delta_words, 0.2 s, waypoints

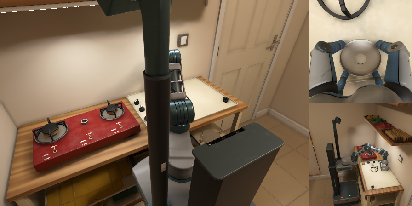R 25 690 1130, 0 100 0, -87 0 50, 117, tips 0 -68 157, 68 0 158, 0 68 158, -68 0 158. Base. Camera 711, -2 57 82, 100 3 0

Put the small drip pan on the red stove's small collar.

R left 3 up 18 near 3 close 16t500549488i429500474m500429473r571500473 B500500500
